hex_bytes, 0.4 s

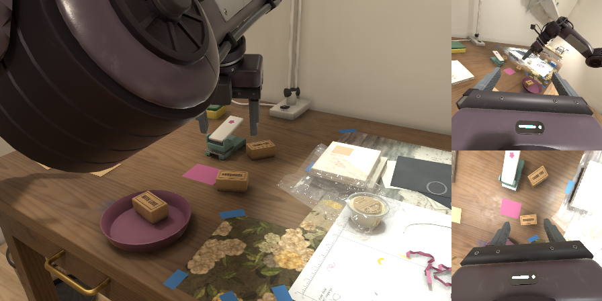R -2 233 554, 6 95 32, 98 0 -18, 72. L -357 154 587, 100 7 -5, -2 -36 -93, 110. Camera 1107, -1 45 89, 100 3 0

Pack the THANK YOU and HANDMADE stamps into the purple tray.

7548039FB80080080058961E742820800800800000
